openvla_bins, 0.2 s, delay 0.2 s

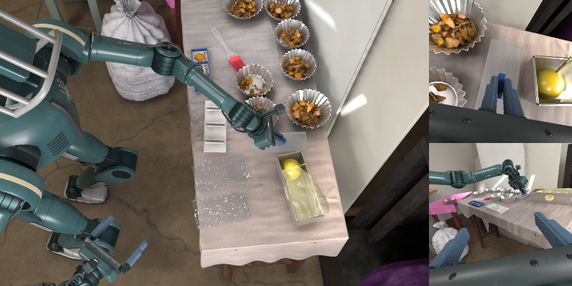R -236 239 1350, 60 -68 42, 80 51 -31, 110. L 202 -11 1572, 60 32 73, 6 89 -44, 11. Base. Camera 1471, 1 -44 -90

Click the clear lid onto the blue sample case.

128 128 128 128 128 128 255 111 107 133 126 139 154 0 128 128 128
